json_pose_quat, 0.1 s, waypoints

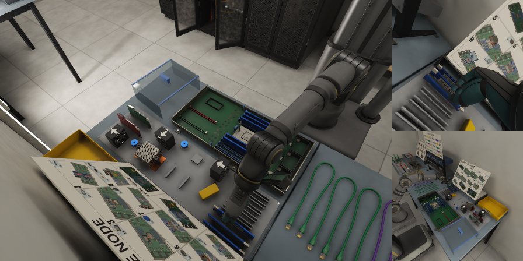R 655 -41 62, 3 0 -100, 100 0 3, 10, tips 13 28 105, 17 51 106, 3 50 105. Base. Camera 824 6 684, -42 -40 -81, -63 77 -5
{"arm": {"position": [0.655, -0.041, 0.062], "rotation": [0.012, 0.706, 0.708, 0.012], "gripper": 0.010, "thumb": [0.013, 0.028, 0.105], "index": [0.017, 0.051, 0.106], "middle": [0.003, 0.050, 0.105]}, "base": [0.000, 0.000, 0.000]}

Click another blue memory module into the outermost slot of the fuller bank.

{"arm": {"position": [0.664, -0.036, 0.052], "rotation": [0.015, 0.706, 0.708, 0.015], "gripper": 0.011, "index": [0.018, 0.051, 0.106]}}
